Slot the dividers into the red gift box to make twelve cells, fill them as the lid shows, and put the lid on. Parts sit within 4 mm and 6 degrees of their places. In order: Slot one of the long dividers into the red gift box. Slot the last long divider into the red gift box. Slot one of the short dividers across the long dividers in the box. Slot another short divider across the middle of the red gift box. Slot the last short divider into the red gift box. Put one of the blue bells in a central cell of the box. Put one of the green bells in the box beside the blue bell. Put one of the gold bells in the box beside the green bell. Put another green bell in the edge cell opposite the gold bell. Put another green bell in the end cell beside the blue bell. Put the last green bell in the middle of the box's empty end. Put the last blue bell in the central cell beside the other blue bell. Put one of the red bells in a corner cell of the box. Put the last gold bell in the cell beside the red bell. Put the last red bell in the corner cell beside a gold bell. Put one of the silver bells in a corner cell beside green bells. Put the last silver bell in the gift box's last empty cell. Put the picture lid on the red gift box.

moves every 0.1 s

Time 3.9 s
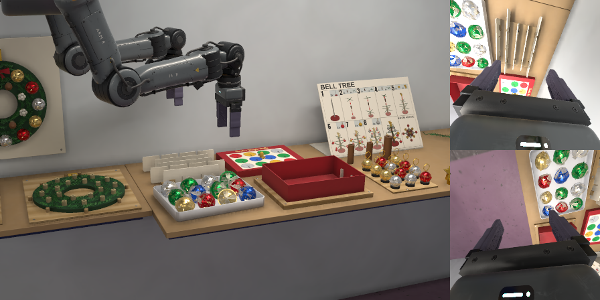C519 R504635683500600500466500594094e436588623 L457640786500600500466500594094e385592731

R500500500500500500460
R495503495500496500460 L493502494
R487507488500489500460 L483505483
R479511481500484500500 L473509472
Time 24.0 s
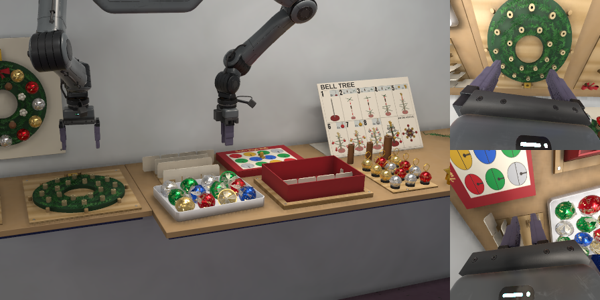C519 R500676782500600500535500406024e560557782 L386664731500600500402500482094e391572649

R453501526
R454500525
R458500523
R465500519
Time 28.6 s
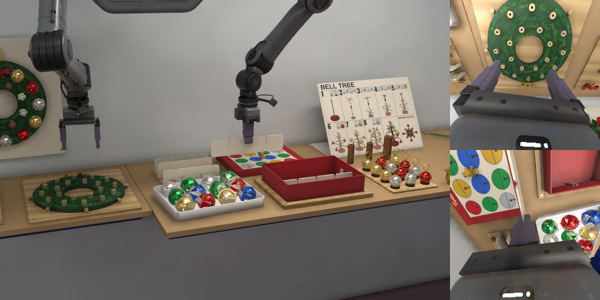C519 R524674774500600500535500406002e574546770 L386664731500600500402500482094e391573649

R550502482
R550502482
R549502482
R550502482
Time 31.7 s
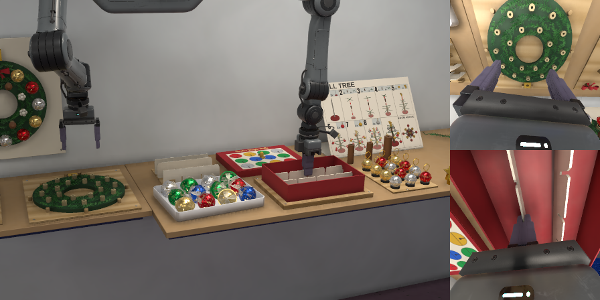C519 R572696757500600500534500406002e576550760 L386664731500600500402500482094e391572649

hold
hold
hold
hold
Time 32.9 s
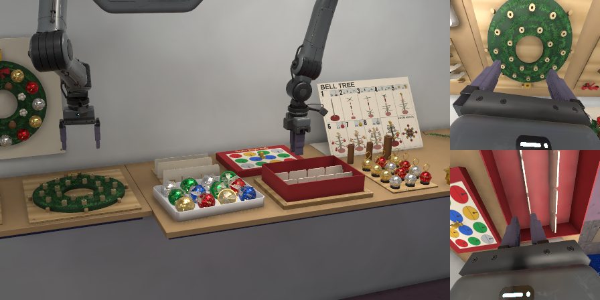C519 R559676757500600500534500406024e584534756 L386664731500600500402500482094e391572649

R446498502
R444500501e490518516
R444500501
R444500502
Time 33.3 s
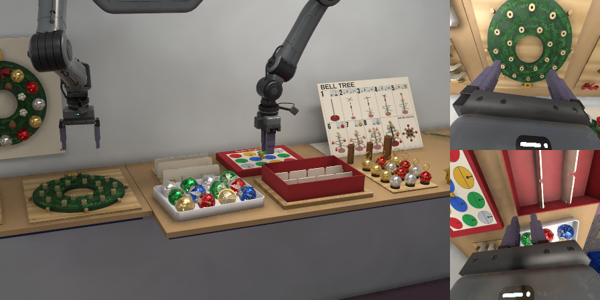C519 R534676758500600500534500406024e580541762 L386664732500600500402500482094e391573649

R445501500
R445501500
R445500501500499500500
R445500501
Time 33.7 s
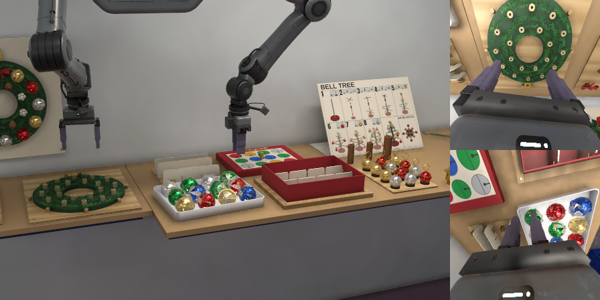C519 R510676758500600500535500406024e571553769 L386664731500600500402500482094e391573649

R446500501e469530519
R450500502e468528517
R458500502e471523512
R476500500
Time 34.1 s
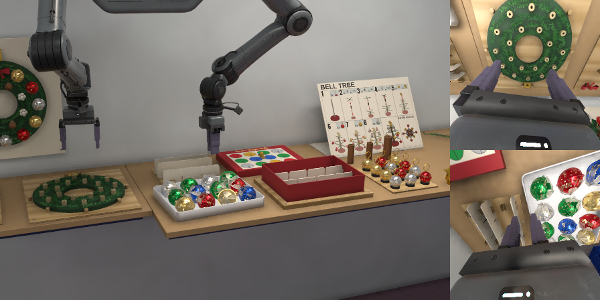C519 R490676758500600500535500406024e557565775 L386664731500600500402500482094e391573649

R492500500
hold
hold
hold
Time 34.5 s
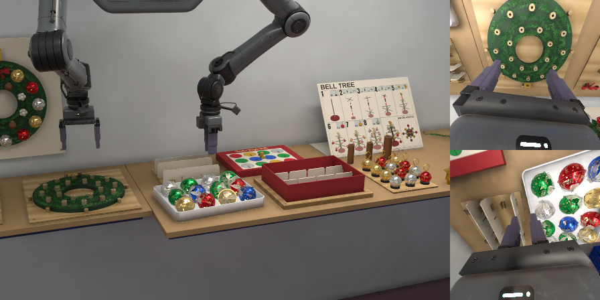C519 R489676758500600500535500406024e556567776 L386664731500600500402500482094e391572650

hold
hold
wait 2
R487501501
R474503503
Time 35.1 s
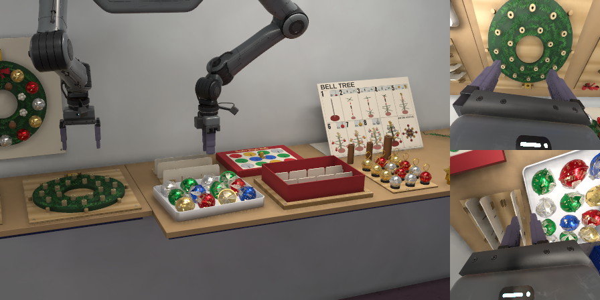C519 R486676758500600500535500406024e554568776 L386664731500600500402500482094e391572650

R466509504500501501500
R468518503
R477528502
R486534502e475516501
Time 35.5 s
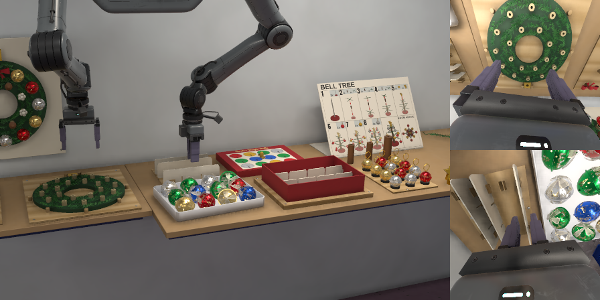C519 R474686759500600500534500406024e542577777 L386664731500600500402500482094e391572649

R495532501
R499525500
R501515499
hold
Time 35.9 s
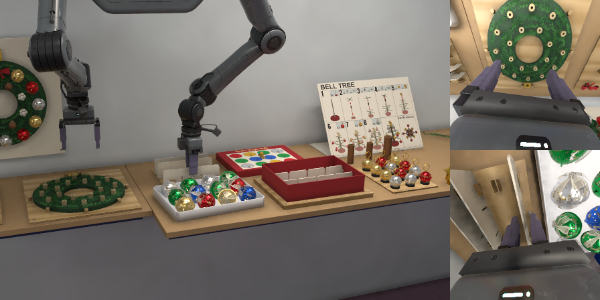C519 R473695759500600500534500406024e536581776 L386664731500600500402500482094e390573649

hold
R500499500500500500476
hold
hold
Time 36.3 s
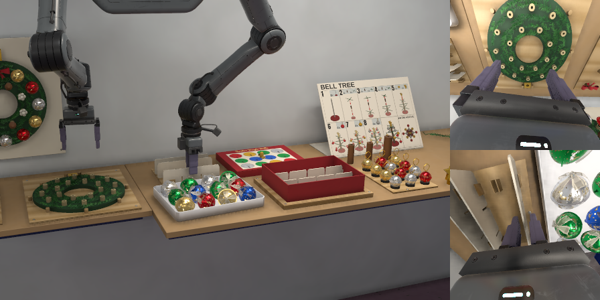C519 R473695759500600500534500406014e536581776 L386664731500600500402500482094e391573649

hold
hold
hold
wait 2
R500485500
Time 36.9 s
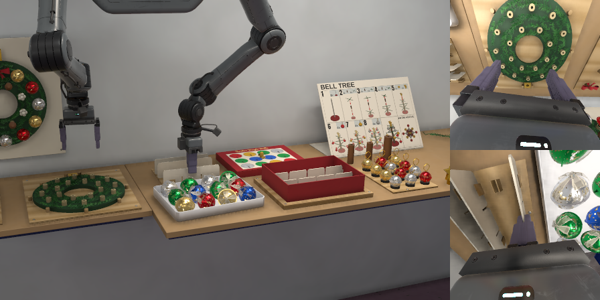C519 R473695759500600500534500406002e536581776 L386664731500600500402500482094e391573649

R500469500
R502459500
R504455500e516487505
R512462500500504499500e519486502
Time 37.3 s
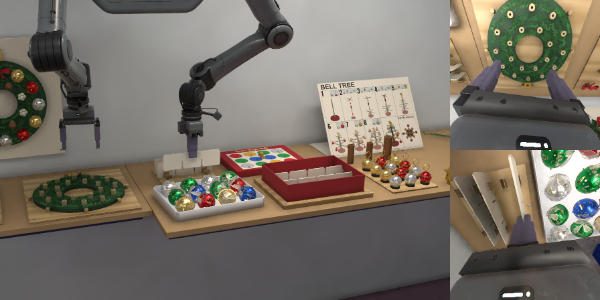C519 R474679759499600500534500406003e543576777 L386664731500600500402500482094e391573649

R521473500500509499500e525484496
R533486497499513500500e533480490
R542496497500516500500e538476486
R546501497500518500500
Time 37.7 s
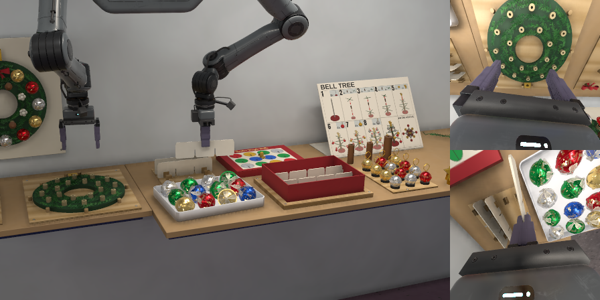C519 R487671759500600500516500401002e557567774 L386664732500600500402500482094e391573649

R547502497500518500500
R547502498500518500500
R548502498500518500500
R548502497500518501500
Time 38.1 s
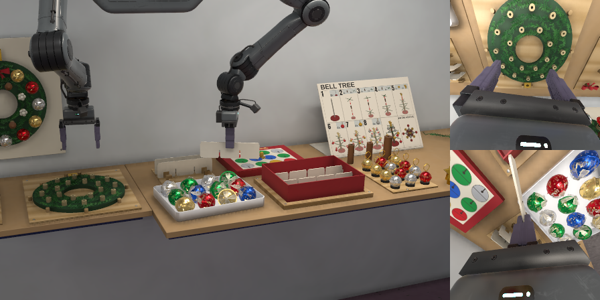C519 R508672758500600500488500401002e571555765 L386664731500600500402500482094e391572649

R547502497500518501500
R547502498500518500500
R547502498500518500500
R547502497500518500500
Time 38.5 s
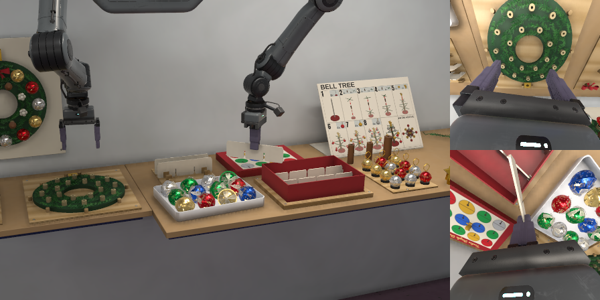C519 R529673757499600499461499408002e580544758 L386664732500600500402500482094e391572649

R548502498500518500500
R547502498500518500500
R548502497500518499500
R548502497500518499500
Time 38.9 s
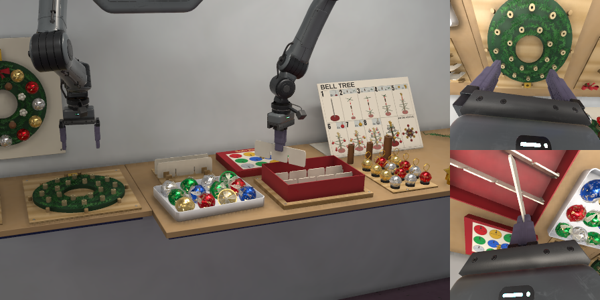C519 R550674756500600500437500422002e584535754 L386664731500600500402500482094e391572649

R548502497500518500500
R547502498500518500500
R547502497500518500500
R547502498500518500500
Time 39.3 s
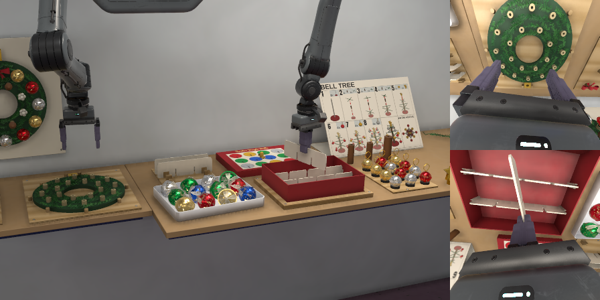C519 R571675756499600500418499442002e585531752 L386664731500600500402500482094e391572649

R547502497500518500500
R541501498500516500500
R533501498500513499500
R519501500500507499500
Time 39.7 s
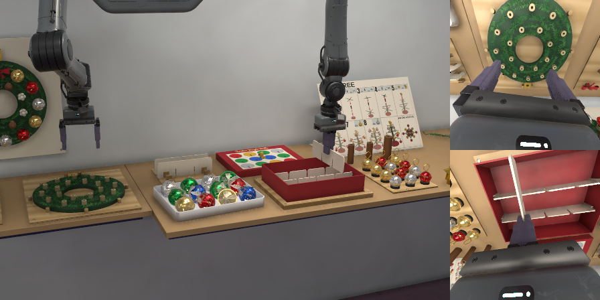C519 R590676755500600500407500464002e586530751 L386664731500600500402500482094e391572649

R505501500500502500500
R500500500
hold
R500501499
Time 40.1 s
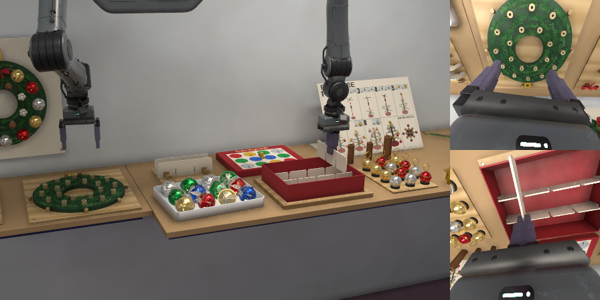C519 R591676755500600500406500466002e586530751 L386664731500600500402500482094e391572649

R500510499
R499519500e495519505
R499523500e493523507
R500524501
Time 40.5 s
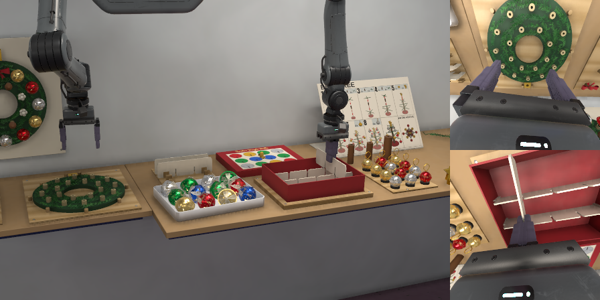C519 R591684755499600500406499466002e584537752 L386664732500600500402500482094e390573649

R500524500
R500523500
R500522500
R500519500
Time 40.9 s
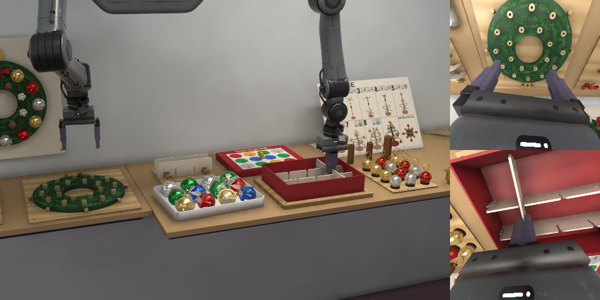C519 R591694755499600500406499466002e580548753 L386664731500600500402500482094e390573649

R500511499
R500503500
hold
hold
R500501500500500500522
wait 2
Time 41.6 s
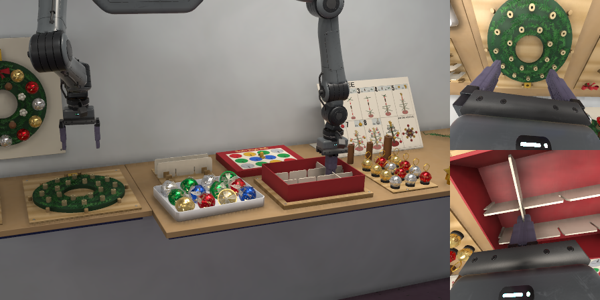C519 R591696755500600500406500465002e578551753 L386664732500600500402500482094e391573649

hold
hold
hold
R500497501
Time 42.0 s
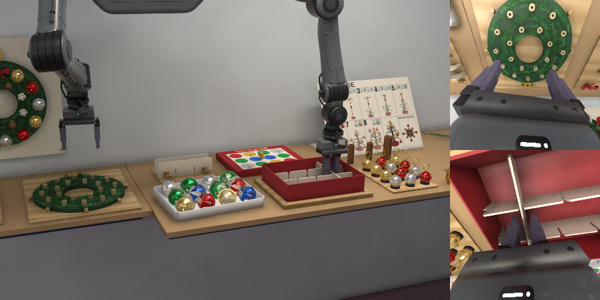C519 R591696755500600500406500465024e578551753 L386664731500600500402500482094e391573649

R500484501
R500469501
R497461501
R489461502500499500500
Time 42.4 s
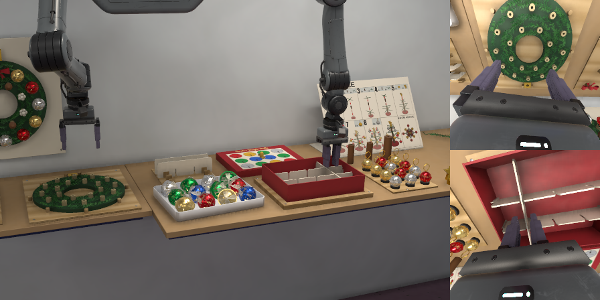C519 R590684755500600500406500466024e583539752 L386664731500600500402500482094e391573649

R477472505500492500500
R469485506500485500500
R460495508500481501500
R457499510500481501500
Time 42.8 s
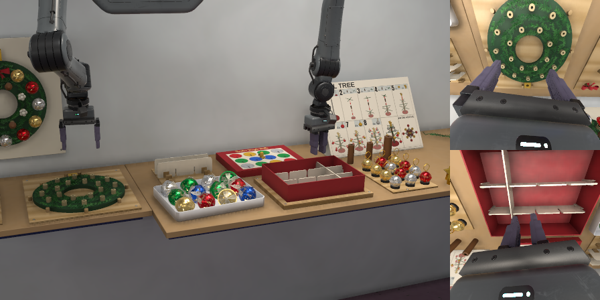C519 R577676757500600500415500448024e585531752 L386664731500600500402500482094e391573649

R455500510500481500500
R455500509500481500500
R455500509500481500500
R455500510500481500500
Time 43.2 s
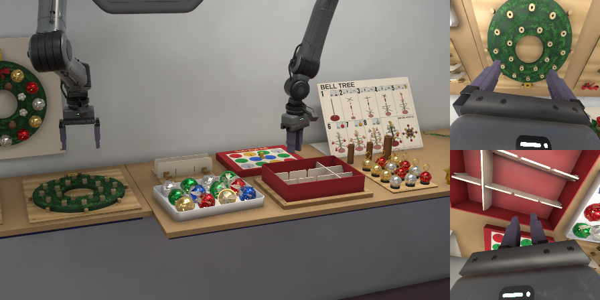C519 R558676761500600500433500426024e584535754 L386664731500600500402500482094e390573649

R455500510500481500500e492515513
R455500509500482500500
R455500510500482500500
R455501509499481500500
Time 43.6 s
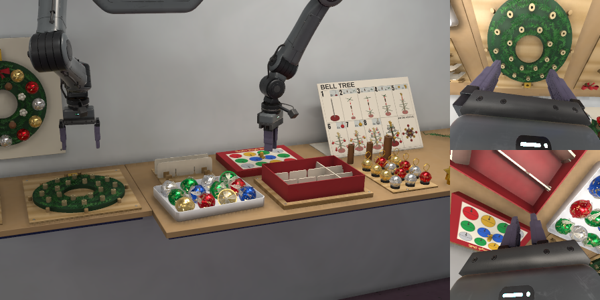C519 R538676765500600500457500410024e580542760 L386664732500600500402500482094e391573649

R455500510500481500500
R456500510500481500500
R455500509500481500500
R455500510500482500500
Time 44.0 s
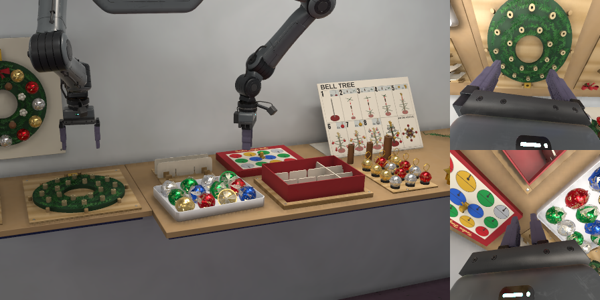C519 R518676769500600500485500401024e573551766 L386664731500600500402500482094e391573649

R455500510500482500500e475521522
R456500510500481500500e472521524
R456500510500481500500
R456500509500482500500
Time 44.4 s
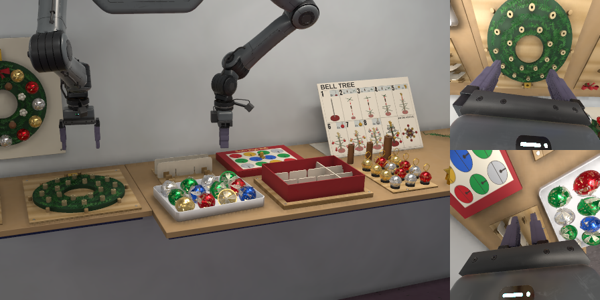C519 R498676774500600500514500401024e561561776 L386664732500600500402500482094e390573649

R458500508500483500500
R464500508500485500500
R478500505500491500500
hold
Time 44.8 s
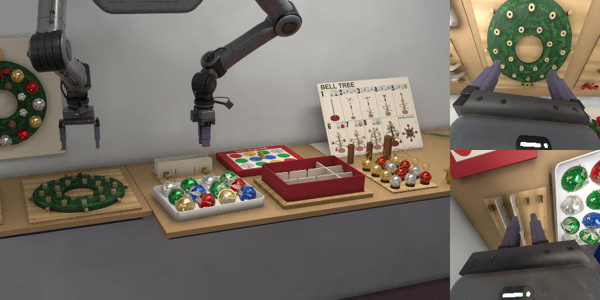C519 R483676777500600500535500406024e550567782 L386664732500600500402500482094e390573649

hold
hold
R486500501
R473502503
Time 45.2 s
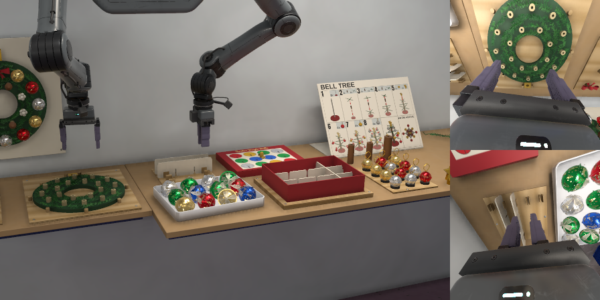C519 R481676777500600500535500406024e548568783 L386664731500600500402500482094e391573649

R466510504e468515509
R467518504
R476527503
R486534501
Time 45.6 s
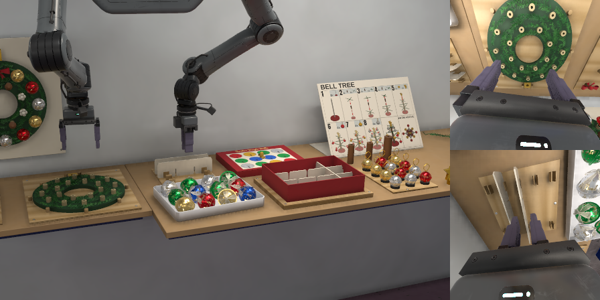C519 R467684778500600500535500406024e534575785 L386664732500600500402500482094e390573649

R495533500500501500500
R499527500
R500515500500500500500
R500504500
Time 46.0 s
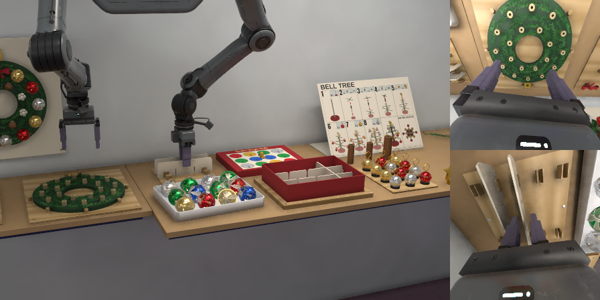C519 R466695778500600500534500406024e528580782 L386664731500600500402500482094e390573649

hold
R501500500500500500476
hold
hold
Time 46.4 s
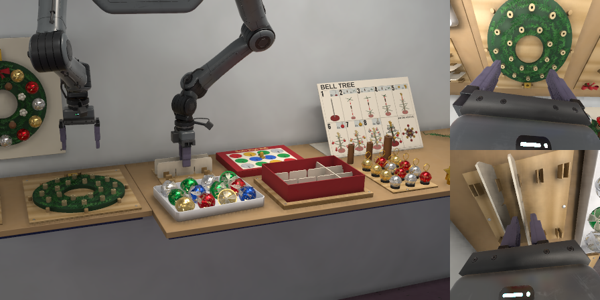C519 R466695778500600500534500406024e528580782 L386664731500600500402500482094e391573649

hold
hold
hold
hold
hold
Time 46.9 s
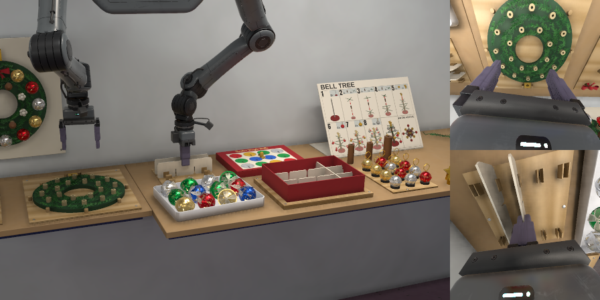C519 R466695778500600500534500406002e528580782 L386664731500600500402500482094e391573649

R500485500
R500469500
R501459500e515486509
R504455499500501500500e516484509
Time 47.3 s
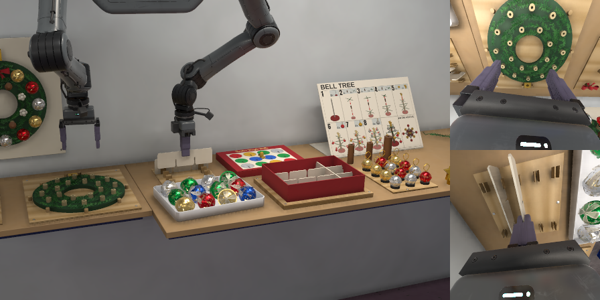C519 R466684778500600500534500406002e533576784 L386664731500600500402500482094e391573649

R511462498500504500500
R520474495500508500500
R530486491500513500500
R538495488499516500500
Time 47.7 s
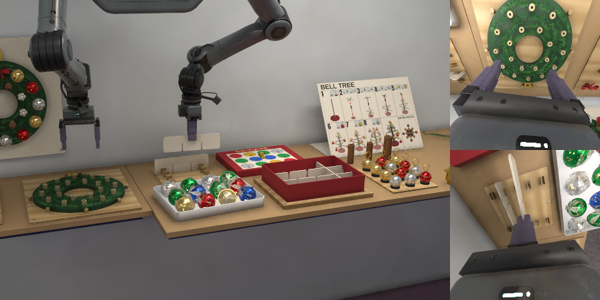C519 R474671776500600500523500403002e545570783 L386664732500600500402500482094e391573649

R542501488499518500500
R543502488500518500500
R543502488500518500500
R543502487500518500500
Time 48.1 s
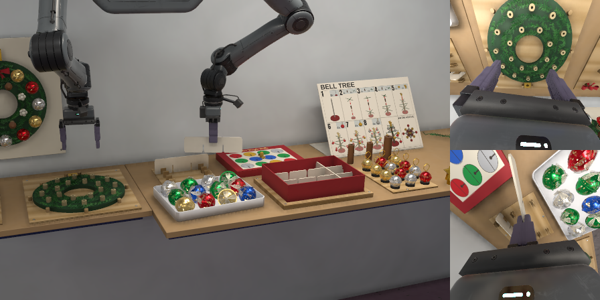C519 R493672771500600500495500400002e561563774 L386664731500600500402500482094e391573649

R543502488500518500500
R544502488500518500500e526476482
R544502488500518500500e523475483
R543502488500518500500
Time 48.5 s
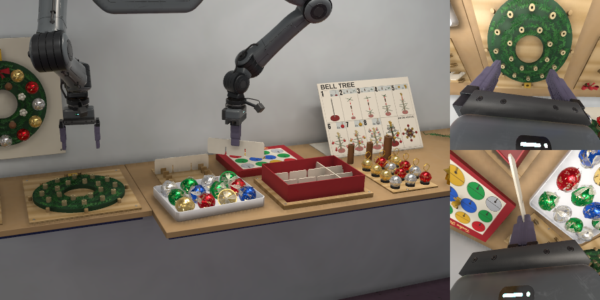C519 R513673766500600500468500405002e573553765 L386664732500600500402500482094e391573649

R543502487500518500500
R544502488500518500500
R544502488500518500500
R543502488500518500500
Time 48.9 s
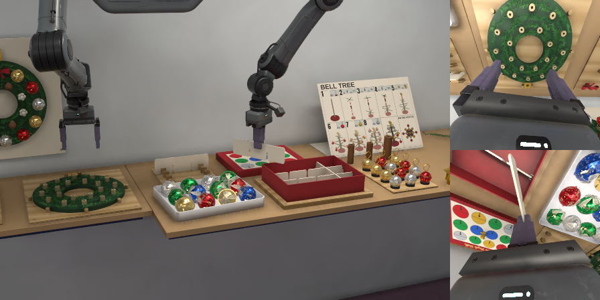C519 R532673761500600499443499418002e580543758 L386664731500600500402500482094e391573649

R543502487500518500500
R543502487500518500500
R544502488500518500500
R544502488500518500500
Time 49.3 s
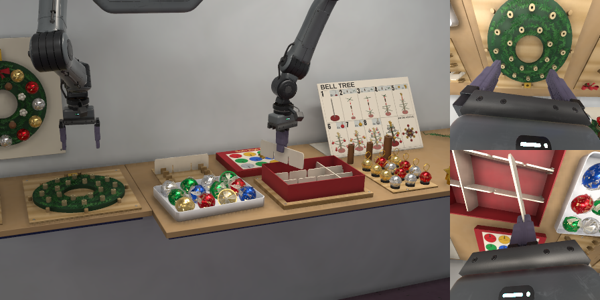C519 R551674755499600500422499437002e584535753 L386664731500600500402500482094e391573649

R544502487500518500500
R542502487500517500500
R538502489500515500500
R531502492500513499500
